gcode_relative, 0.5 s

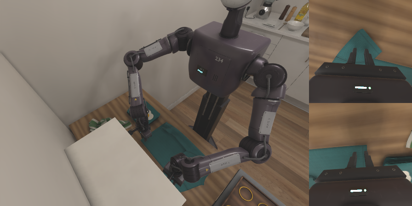R 474 -134 842, 3 0 -100, -4 -100 0, 23. L 526 167 841, 21 3 -98, 15 -99 0, 24. Base. Camera 712 280 1725, -42 -51 -75, -75 66 -3

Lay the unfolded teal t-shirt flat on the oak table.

T1 G91 G1 X8.2 Y0.0 Z-9.4 A-0.3 B-0.7 C-0.3 S22.8
T2 G91 G1 X25.4 Y0.8 Z-5.1 A0.8 B-7.4 C3.9 S23.6
